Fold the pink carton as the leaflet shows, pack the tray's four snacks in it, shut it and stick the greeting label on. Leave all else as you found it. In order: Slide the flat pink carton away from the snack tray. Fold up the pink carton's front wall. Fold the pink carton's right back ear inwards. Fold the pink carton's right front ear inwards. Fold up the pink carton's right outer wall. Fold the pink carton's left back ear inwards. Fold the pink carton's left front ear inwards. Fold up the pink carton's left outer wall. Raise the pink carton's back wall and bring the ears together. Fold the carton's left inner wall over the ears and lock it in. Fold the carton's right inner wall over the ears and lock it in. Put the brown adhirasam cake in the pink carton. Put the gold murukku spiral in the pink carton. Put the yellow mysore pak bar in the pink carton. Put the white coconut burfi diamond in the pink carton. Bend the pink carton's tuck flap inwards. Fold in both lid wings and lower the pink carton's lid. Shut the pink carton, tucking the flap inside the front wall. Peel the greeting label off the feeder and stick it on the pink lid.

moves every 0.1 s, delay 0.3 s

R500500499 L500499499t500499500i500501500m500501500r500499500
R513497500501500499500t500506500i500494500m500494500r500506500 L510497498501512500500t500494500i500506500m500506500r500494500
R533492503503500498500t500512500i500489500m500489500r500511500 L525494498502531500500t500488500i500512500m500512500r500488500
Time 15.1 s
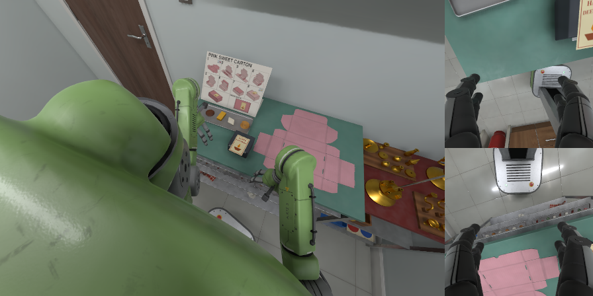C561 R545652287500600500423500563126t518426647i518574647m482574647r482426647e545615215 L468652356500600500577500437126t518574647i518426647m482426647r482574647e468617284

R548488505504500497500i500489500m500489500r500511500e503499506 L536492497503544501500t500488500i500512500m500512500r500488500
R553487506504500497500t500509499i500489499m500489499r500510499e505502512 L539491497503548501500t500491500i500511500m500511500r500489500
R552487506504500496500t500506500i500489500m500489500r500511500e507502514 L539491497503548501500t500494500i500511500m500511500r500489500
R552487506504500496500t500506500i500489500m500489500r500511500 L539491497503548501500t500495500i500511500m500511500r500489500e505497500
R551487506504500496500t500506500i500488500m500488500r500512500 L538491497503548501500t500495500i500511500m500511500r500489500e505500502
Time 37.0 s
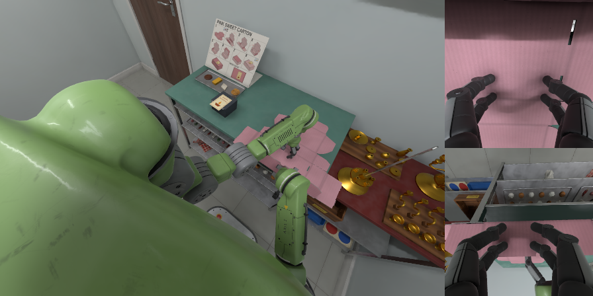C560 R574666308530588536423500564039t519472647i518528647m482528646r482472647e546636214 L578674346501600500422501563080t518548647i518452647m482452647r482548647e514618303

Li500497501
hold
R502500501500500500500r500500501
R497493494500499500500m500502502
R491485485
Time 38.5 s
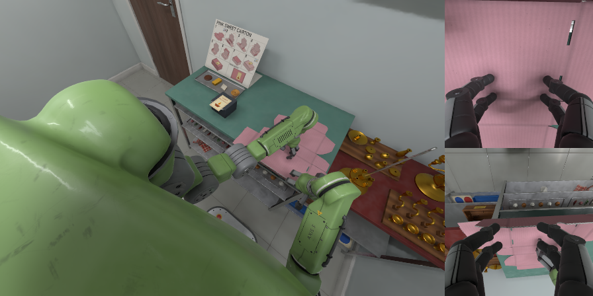C561 R586651292512594532421490561063t519460647i518539647m482541647r482460647e546629213 L577673344500600500423500564083t518548647i518449647m482452647r482546648e512619302

R542508530499499507500 L471497451510499492500t500497500i500511500m500505500r500496499
R541509530500499507500 L472497453509499493500t500496500i500505500m500504500r500496500
R542509530500500506500 L482503470505500496500t500499500m500502500r500497500
R543511531500500506500 L493509489t500492499i500508499m500510499r500490499
R543514532500499507500 L500513499t500499500i500503500m500503500r500497500
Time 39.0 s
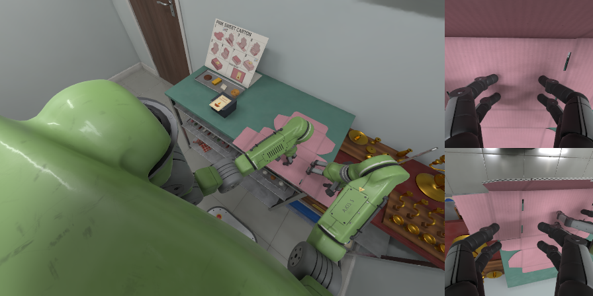C561 R606654305499596529422481559064t519460647i518540647m482541647r482460647e564625234 L568672329509599512422500563065t518541647i518460647m482460647r482542646e494631286

R539519530500499507500 L500512501i500501500m500499500r500499500
R527530522500499506500 L498510500i500498501m500496500
R514538515501500506500 Li500497501r500502500
R499529512 Lr500503500
R490511512 Lt500503500i500496501m500497500
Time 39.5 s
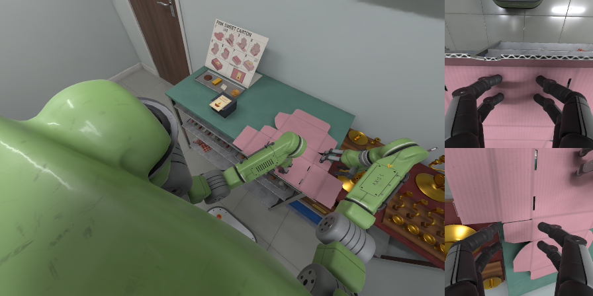C561 R627662320485595528424471558064t519460647i518540647m482541647r482460647e584616250 L566675324512598514423500563056t518536646i518464646m482465646r482536646e490633284

R484502512500500499500 Lt501504501m500496501r500504501
R485500512t500503500i500497500m500497500r500503500 L498508501499500501500i500495502
R491500508498500501500t500501500i500495500m500495500r500505500 L498508501495500505500m500496501
R496499505496499503500t499500500 L499509502491499509500t500504501i500494502r500504501
R499500503494499504500t500507499i500493499m500493499r500507499 L499509502488500511500
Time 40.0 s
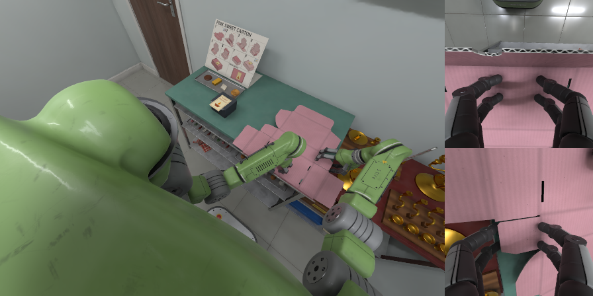C561 R625671326481594528425468558065t519459647i518540647m482541647r482460647e584617253 L566675324512598514423500563056t518537646i518464646m482463646r482536646e491633284

R499498502494499503500t500514498i500484496m500484497r500516496 L499509502488500510500i500493501
R496488503495500501500t500522496i500474493m500474494r500526493 L498509501492500507500i500492501m500496500r500504501
R492477506497500499500t500523495i500471490m500471491r500529490 Lt500501500i500493501
R486475511498500497500t500515496i500481493m500480493r500520493 Lt500498500i500501500
R480478516497500496500t500514497i500485496m500485496r500517495
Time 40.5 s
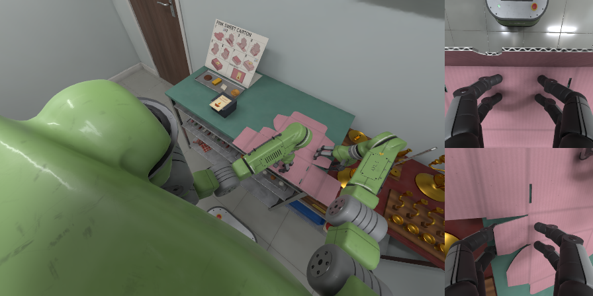C561 R623670328476595519426469560037t518470645i518523644m482524644r482476644e587611258 L566675325498600497423500563064t519540647i518460647m482462646r482538646e501626291

R476486519496500496500t500491505i500519509m500518508r500481508 Li500504500m500497502r500504502
R474492522496500495500t500491505i500517509m500516508r500485507 Lt500499499i500504499
R473502522495500494500t500489505i500520507m500519507r500484506 Li500504499
R473513520495500494500i500507502m500507502r500491503
R476522519496500495500i500501500m500502500r500499500 Li500501500r500505502
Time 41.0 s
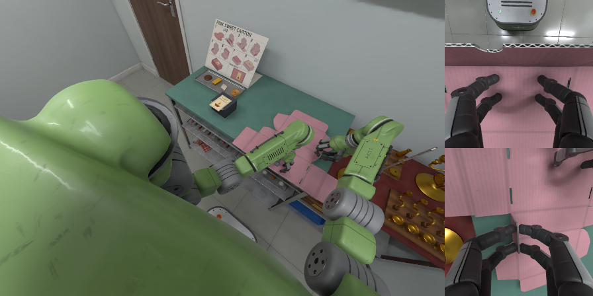C561 R614661336483597514424478561021t518480645i518517645m482517645r482480646e581608264 L566675325498600498422500563061t519538647i518461647m482462646r482538646e501626291

R480528516497500497500r500502499 Li500499500
R488520510499500498500t500501500r500504499 Lm500497501
R496508503r500504499
hold
Rr500503499 Lr500506501
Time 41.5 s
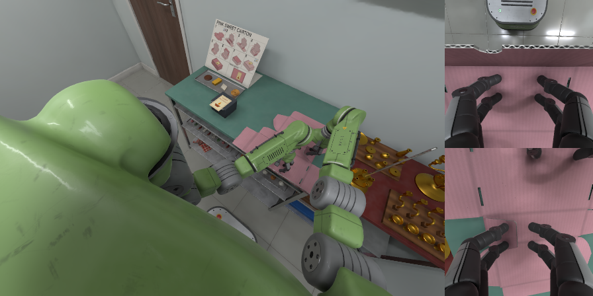C561 R604670344490599507423488562031t518476647i518523647m482523646r482474647e575608271 L567675325498600498422500563059t519538646i518463646m482462647r482537647e501626291

hold
hold
R499500501 Lr500506501
hold
Lr500507501
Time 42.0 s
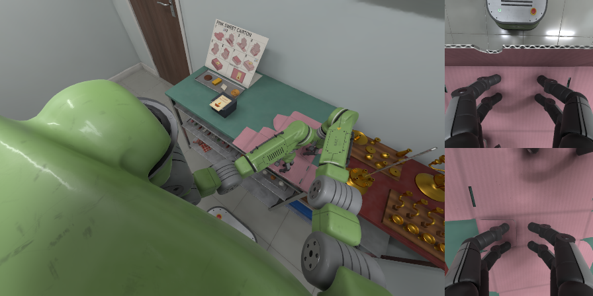C561 R603671345491599508423488562030t518477647i518523647m482523646r482478646e575608271 L566675325498600498423500563060t519538646i518462646m482462647r482537647e501626291

R500501500
hold
hold
Rr500499500
R502496499
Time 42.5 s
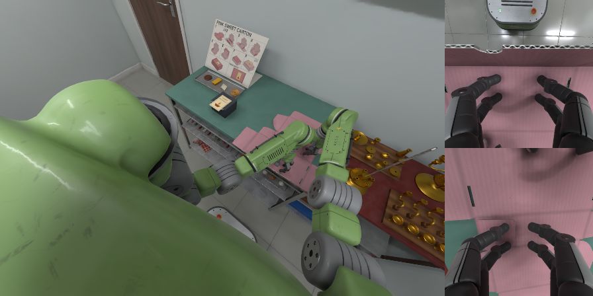C561 R603671345491599508423488562030t518477647i518523647m482523646r482478646e575608271 L567675325498600498423500563060t519538646i518462646m482462647r482538646e501626291

R509483494500499501500 Lr500507501
R517471488501498502500r500499501
R524471482501499502500 Lr500508501
R527474478502500501500
R525471474502500498500 Lm500496501
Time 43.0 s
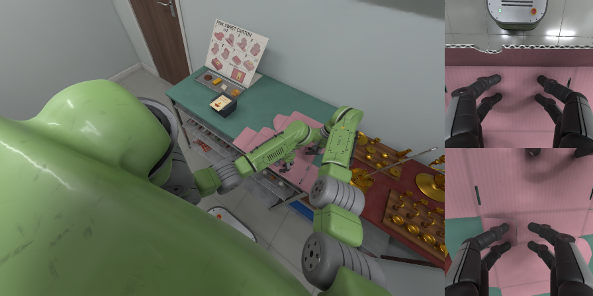C561 R608663342489599509422486561030t518477647i518523647m482523646r482477647e577607269 L567675325498600498423500563060t519538646i518462646m482462647r482537646e501626291

R518467470503500496500 L496507499r500508502
R504475462503500494500 L496498499
R490487454502500494500 L496490499500500501500
R481495450502501494500 L496489501505500496500m500498500
R477497449502501494500 L497492503511500491500m500502499r500496499
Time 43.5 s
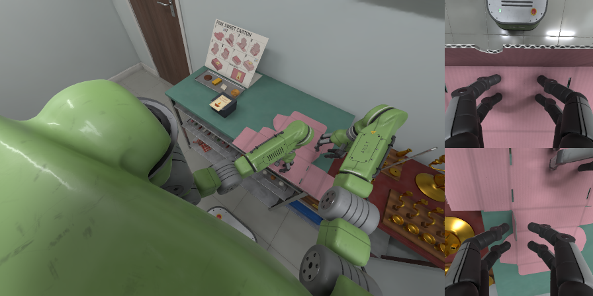C561 R616650328494599515422486561030t518477647i518523647m482523646r482477647e577609258 L566674325497600497423500563060t519538646i518462646m482460647r482540647e500626291

R476500449502500494500 L496497504514499489500m500503499r500494498
R476501451502500494500 L497498504514499489500r500494498
R477502451502500494500e466508452 L497498505514499489500r500496499e487510492
R478502451502500495500e464506450 L497499505515500488500m500501500e472513484
R477502451503501495500e464507451 L497499504515500487500e470512483
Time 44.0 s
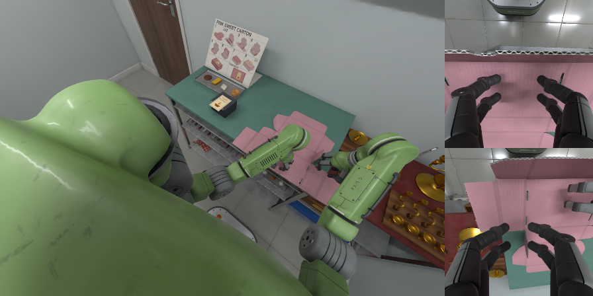C561 R607649303505598521421492561030t518477647i518523647m482523646r482477647e562621234 L565671327511598514422500563060t519538646i518462646m482461647r482540647e492632285

R477505451503501494500 L496499504515500488500
R479512453502500494500 L497497505514499488500
R483522459502500494500 L497500504513499489500
R492536474502501494500 L498506503508500493500
R499542489503501495500 L499510501
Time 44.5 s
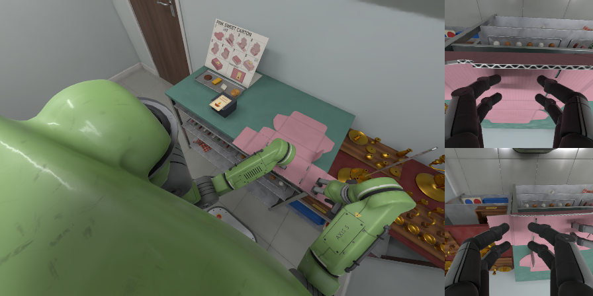C561 R595652276517595527421497561030t518477647i518523647m482523646r482477647e543626208 L565669331532586541421500562060t519538646i518462646m482462647r482538646e478637278

R502529498502500497500 L500513500501500500500
R504511503500500499500 L500513500
R513502515497500501500
R523500529495500504500 Li500499501
R528499540493500506500 Lt500499501i500499502
